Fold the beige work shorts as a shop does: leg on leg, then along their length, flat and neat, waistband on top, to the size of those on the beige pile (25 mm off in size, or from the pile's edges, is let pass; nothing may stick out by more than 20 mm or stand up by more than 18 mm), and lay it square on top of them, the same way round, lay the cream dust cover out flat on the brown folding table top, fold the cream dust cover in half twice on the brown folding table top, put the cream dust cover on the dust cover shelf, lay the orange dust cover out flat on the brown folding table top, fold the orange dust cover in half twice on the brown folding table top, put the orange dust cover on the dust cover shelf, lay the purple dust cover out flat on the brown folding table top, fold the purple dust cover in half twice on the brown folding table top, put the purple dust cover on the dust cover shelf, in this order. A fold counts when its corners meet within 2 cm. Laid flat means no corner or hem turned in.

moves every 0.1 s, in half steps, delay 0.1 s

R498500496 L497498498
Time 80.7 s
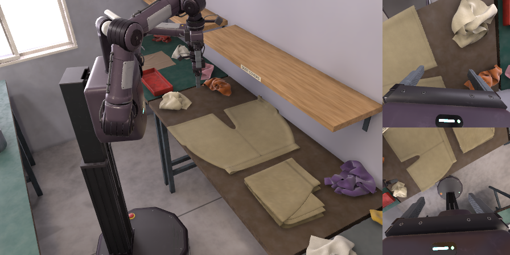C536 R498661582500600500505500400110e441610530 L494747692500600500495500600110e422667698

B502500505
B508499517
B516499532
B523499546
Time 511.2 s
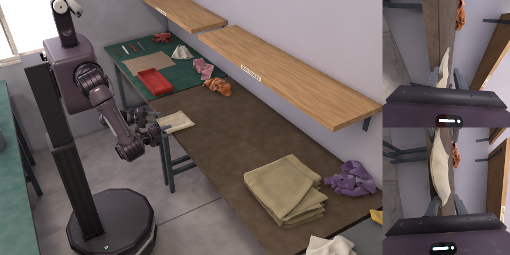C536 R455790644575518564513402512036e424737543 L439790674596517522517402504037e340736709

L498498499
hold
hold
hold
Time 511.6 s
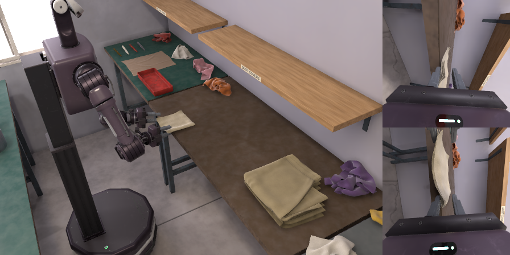C536 R455790644575518564513402512028e424737543 L439790674596517522516401504029e340736709

R498500499501500498492 L498500499500500500492
R498502499 L498502499
R496506498500500500493 L498506499500500500493
R496508498 L498508499
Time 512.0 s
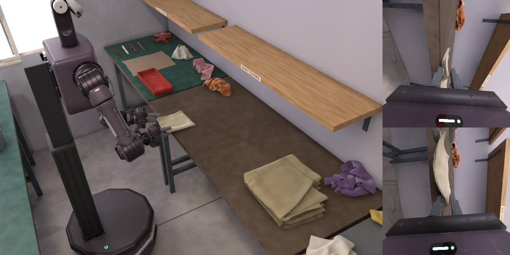C536 R455791644575517564513401511014e424737543 L439790674596517522516401504014e340736709

R498508499500500500494 L496508498500500500494
R498506499 L496506498
R498506499 L498506499500500500495
R498506499 L498506499
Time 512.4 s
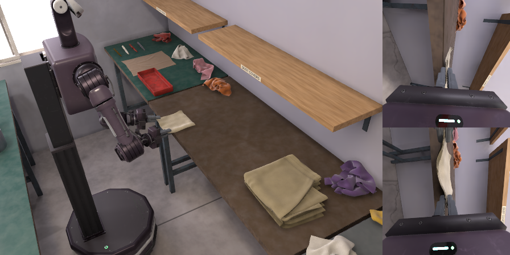C536 R454793644575517564513401511007e423737544 L439792674596517522516401504003e340737708

R496506498 L496506498
R496504498 L496504500
R498502499 L497504501
hold
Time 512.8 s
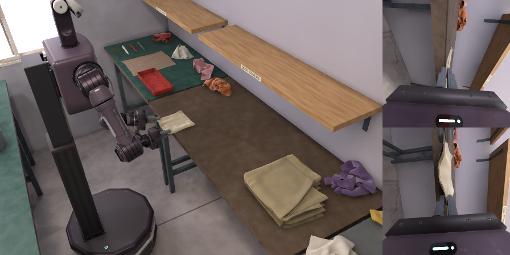C536 R454794644575517564513401511007e422738544 L439793674596517522516401504003e340737707

hold
hold
R500488500498500504500 L498488499500500504500
R500474500495500506500 L500472500498500508500e501484528
R504458502494500508500 L504458502497500510500e503476538
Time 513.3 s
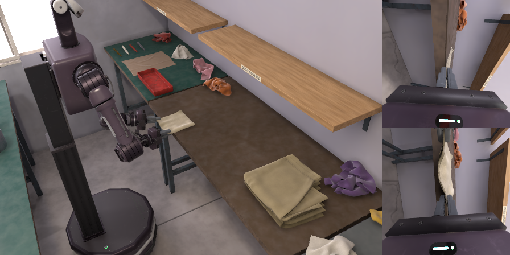C536 R454792644575519564514402512007e424737543 L438792674596519522519402505003e340736710

R507448504493500510500 L507448504499500511500
R512444506491500509500e533470479 L512444506498502512500
R516444508491498509500e535470484 L516446508497502514500
R520448510493498510500 L521448511498500512500
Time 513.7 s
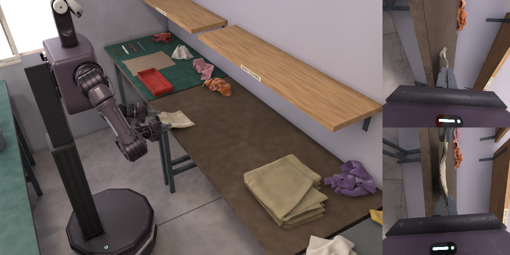C536 R457781645573528563521404519007e431730538 L441781675594528521528404506003e340729718

R521450511493500510500 L523448512497500510500
R523450512494500508500 L523450512497500510500
R525450513495500506500 L523450512497500510500
R526450511495500506500 L523450512497500510500
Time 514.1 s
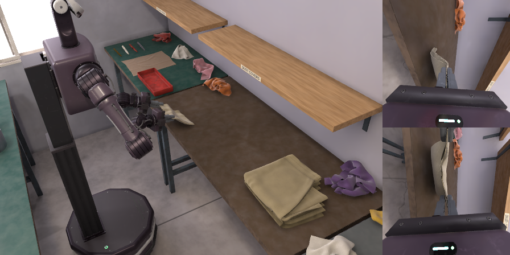C536 R462770647570537561528407524006e436726536 L446770678591537520536407508003e341724723

R526452511495500506500 L525450513498500508500
R525452513495500506500 L526450511499500506500
R525452513495500506500 L525452513499500506500
R525452513495500504500 L525452513499500506500
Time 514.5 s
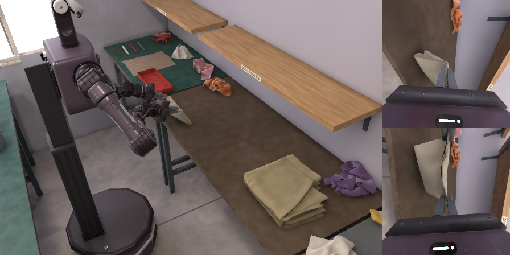C536 R468760650568543559532410528006e440721535 L452759681588542520541409509003e343719727

R527452514498500504500 L527452514499500506500e512472520
R527452514498500504500 L527452514499500506500
R527454514498500504500 L527454514
R526454516498500504500 L527454514499502502500
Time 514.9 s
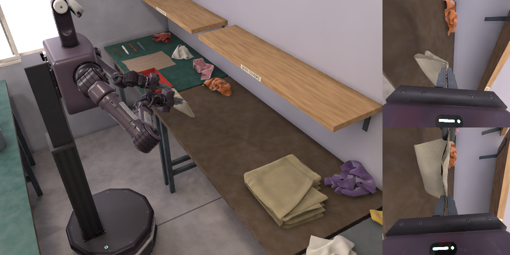C536 R474749654567546558535411530006e443717534 L459749685586546520545411510003e344714731

R527452517 L528454512499502502500
R528454515499500502500 L527456514498500504500
R528456515 L527454514
R528456515497500501500 L528456515
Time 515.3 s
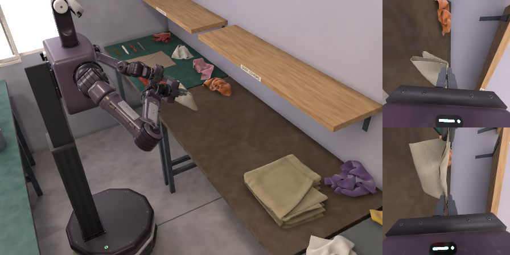C536 R481739657567548557536412531006e444717536 L465739688586548519547412511003e346715731

R527456517 L531458514501500503500
R530456516499498502500 L531458514500500504500
R531458514 L531458514
R528458512499500502500 L529458513
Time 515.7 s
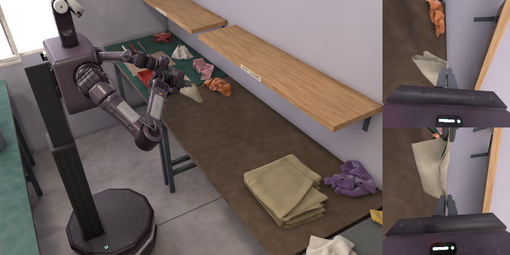C536 R489729661566549557537413532006e443723544 L473729692585550519548413511003e352720726

R527456514 L529456513
R528454515 L530456516
R530454516 L530456516
R529456517 L531454514
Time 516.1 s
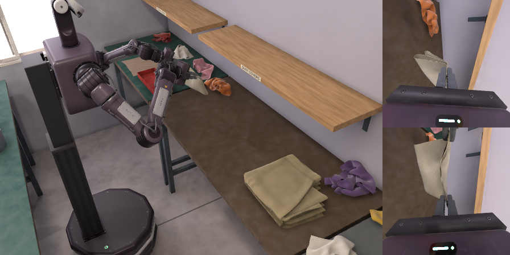C536 R495720664566550557538413532006e443727556 L480720695585550519548413511003e362723721

R530456516 L529456513
R530456516 L528456515
R528454515 L528456515
R528454515 L530456516
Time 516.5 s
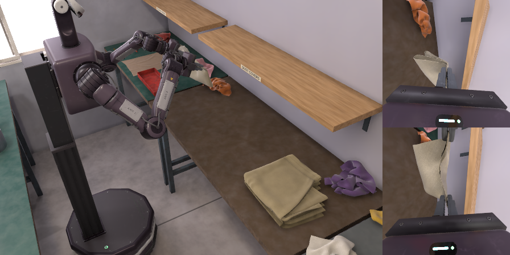C536 R503711668565550557538413532006e446726568 L487710699585550519548413511003e372721717

R528458515 L528456515
R521468511 L520466508
R512478504 L512478504
R503488499 L504488502
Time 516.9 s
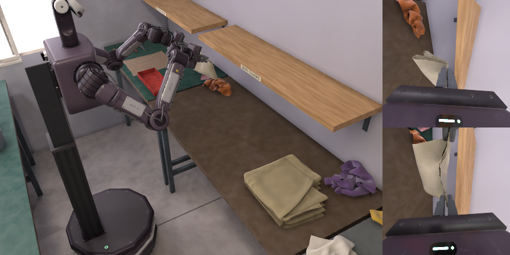C536 R509703671565550557538413532006e448723575 L493703702585550519549413511003e380718715

hold
hold
hold
R498498499
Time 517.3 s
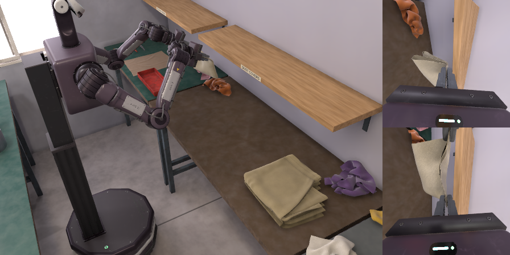C536 R509702671566550557538413532006e449723576 L493702702585550519548413511003e380718715

R498494499e504490500 L496494498
R496484498e506480501 L496484498e502484501
R496472498e504470500 L496472498e502472501
R496462498e504460502 L496462498e504462500
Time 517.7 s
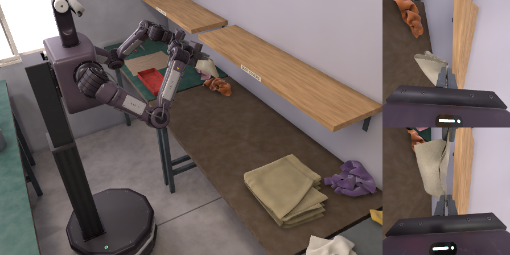C536 R509701671566550557538413532006e449721576 L494700702585550519548413511003e380716715

R496452498e502456510 L496452498e508456497
R496450498e502456513 L498450499e509456496
R498456499e503458506 L498454499e505458498
R498462499e503458499 L498462499e501460503
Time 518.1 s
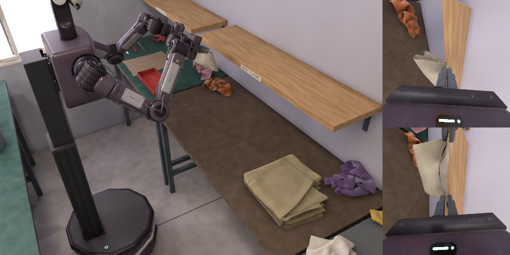C536 R509690672566550557538413532006e449711578 L494690702585550519548413511003e381706714

R496462498e503458499 L496462498e499460502
R496462498e504458497 L496462498e499460502
R496460498e503458499 L496460498e502458501
R497460496e503458499 L496462498e501458503
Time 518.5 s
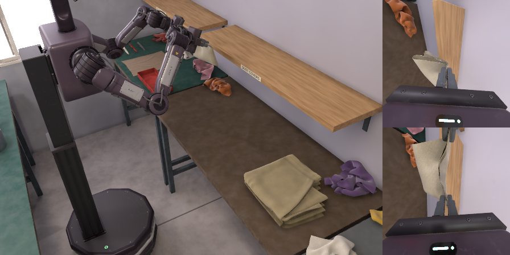C536 R509682672566550557538413532006e449703577 L494681702585550519548413511003e381698714

R497462496e504458497 L498462499e499460502
R496462498e503458499 L498460499e500460500
R496460498e503458499 L496460498e502458501
R498460499e503458499 L496460498e501458503
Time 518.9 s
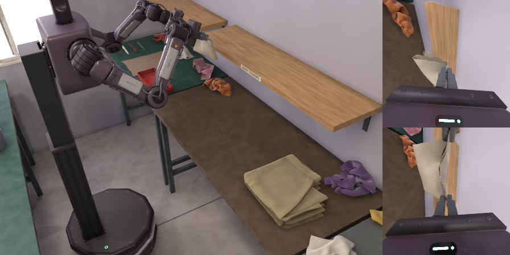C536 R509673671566550557538413532006e449694577 L494673702585550519548413511003e381689714

R498460499e503458499 L496460498e502458501
R496462498e503458499 L496460500e502460501
R496462498e503458499 L496462498e502460501
R496462498e503458499 L496462498e501460503
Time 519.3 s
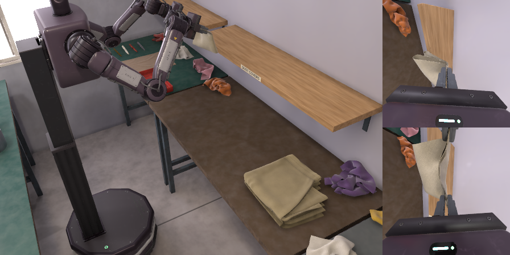C536 R509665672566550557538413532006e449686577 L493664702585550519548413511003e381681714

R496466498e503460495 L496466498e495460504
R496476498e503464486 L496476498e492466507
Re504478488 Le494482503
hold
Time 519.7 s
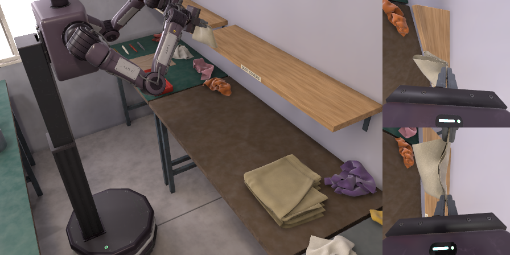C536 R509659672566550557538413532006e449680575 L493659702585550519549413511003e380675715

hold
hold
hold
hold
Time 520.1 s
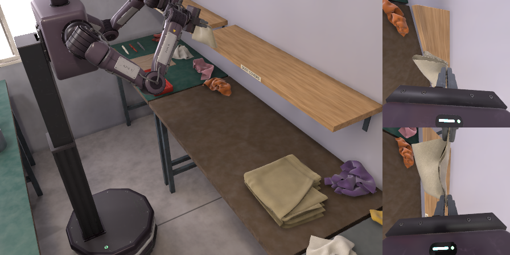C536 R509659672566550557538413532006e449680575 L494659702585550519549413511003e380675715

L496496498 E500486
E500460
E500432
E500419
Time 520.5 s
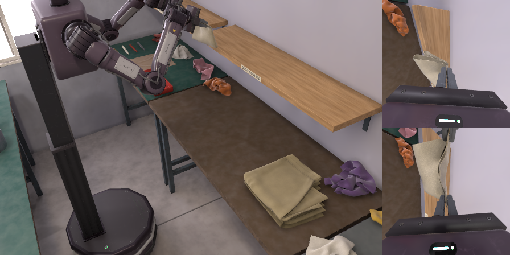C536 R509659672566550557538413532006e449680575 L493659702585550519548413511003e380675715

E500427
E500453
hold
hold
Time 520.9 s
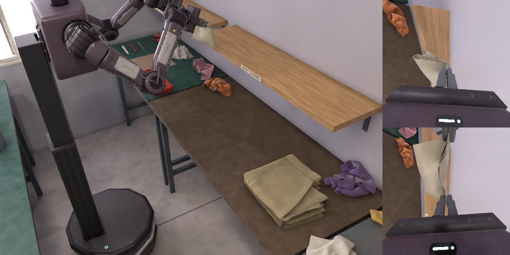C536 R509659672566550557538413532006e449680575 L494659702585550519548413511003e380675715

hold
hold
hold
hold
